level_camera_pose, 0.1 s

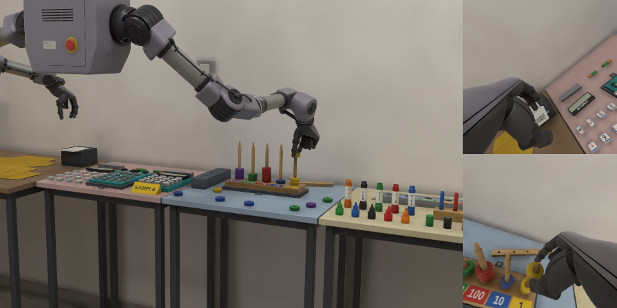R 245 375 2219, -27 96 12, 56 5 83, 17, tips 15 25 124, 22 69 126, 5 45 63, -12 43 56, -28 40 52. L -683 283 2562, 0 100 0, -47 0 -88, 48, tips 15 -15 124, 23 -78 125, 5 -78 125, -11 -40 66, -27 -38 59. Base. Camera 526, 0 17 99, 100 -1 0
R561594805473596512556505583017t500500500i500500500m500500500r500500500l500500500 L329571890500600500453500412048t500500500i500500500m500500500r500500500l500500500 B500500500

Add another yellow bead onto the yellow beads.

R561604805473596512556505583002t501508498i499491498
